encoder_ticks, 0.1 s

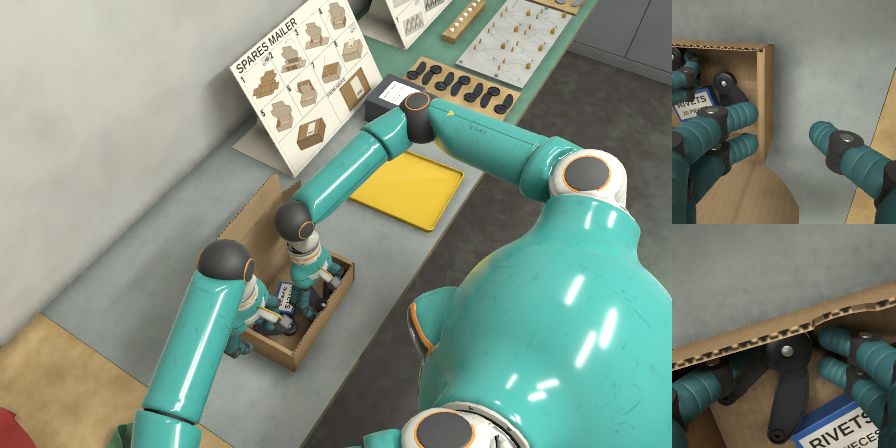R joints 88 34 -83 92 93 -81 -3, 397 -32 826, -21 -1 -98, 20 98 -6, 45, tips 0 -32 146, 12 30 146, -12 30 147. L joints 78 61 -52 118 92 -95 -15, 405 151 977, 1 -10 -99, -4 99 -10, 33, tips 0 26 145, 12 -25 147, -12 -25 147. Torso joints 470. Base. Camera 35 472 1881, 33 -51 -79, -84 -54 -1
3045,2438,1104,3097,3103,1130,2011,45,0,-32,146,12,30,146,-12,30,147,2937,2744,1457,3390,3093,972,1876,33,0,26,145,12,-25,147,-12,-25,147,470,0,0,2048

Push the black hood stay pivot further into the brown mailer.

3043,2437,1102,3097,3099,1133,2010,45,0,-32,146,12,31,147,-12,31,147,2937,2743,1457,3389,3093,972,1875,33,0,25,145,12,-25,147,-12,-25,147,470,0,0,2048
